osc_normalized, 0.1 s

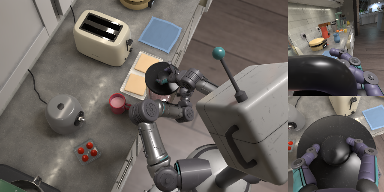R 412 140 343, 52 45 -73, 66 -75 1, 46, tips 0 -32 96, 8 21 96, -8 29 97. L 438 29 264, 97 -23 6, -20 -93 -30, 0, tips 0 -4 90, 8 25 30, -8 26 26. Camera -180 317 1519, 40 -7 -92, -11 -99 3

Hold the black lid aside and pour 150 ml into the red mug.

[0.000, 0.000, 0.000, 0.000, 0.000, 0.000, -0.52, 0.000, -0.022, 0.000, 0.000, 0.059, -0.001, 0.000, 0.022, 0.000, 0.000, 0.000, 0.000, 0.000, 0.000, 0.000, 1.00, 0.000, 0.000, 0.000, 0.000, 0.000, 0.000, 0.000, 0.000, 0.000]
